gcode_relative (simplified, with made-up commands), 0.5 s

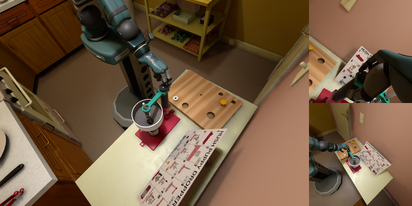R 94 527 284, 2 22 -97, 9 97 23, 35, tips 15 11 124, 15 78 126, 6 44 74. Base. Camera 380 820 788, -31 -43 -85, -68 73 -11

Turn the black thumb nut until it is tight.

G91 G1 X20.8 Y-4.8 Z-0.6 A0.0 B0.0 C-2.1 S37.4
M100 (index) -0.6 7.6 -0.4
